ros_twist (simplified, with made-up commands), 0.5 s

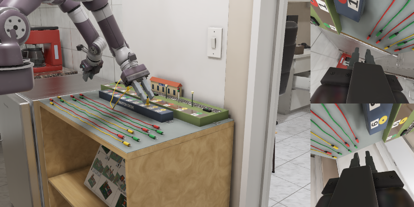R 517 -225 108, 11 -65 -75, 98 -7 21, 21. L 522 278 106, 8 68 -73, -97 -10 -20, 21. Base. Camera -167 -1174 408, 58 77 -27, 80 -61 -1

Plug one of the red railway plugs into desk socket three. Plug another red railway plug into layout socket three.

right_twist: {linear: {x: 0.001, y: -0.042, z: -0.096}, angular: {x: -0.03, y: 0.33, z: 0.13}}
right_gripper: {position: 0.021}
left_twist: {linear: {x: -0.010, y: 0.040, z: -0.097}, angular: {x: 0.03, y: 0.35, z: -0.13}}
left_gripper: {position: 0.021}
cmd_vel: {linear: {x: 0.000, y: 0.000}, angular: {z: 0.000}}
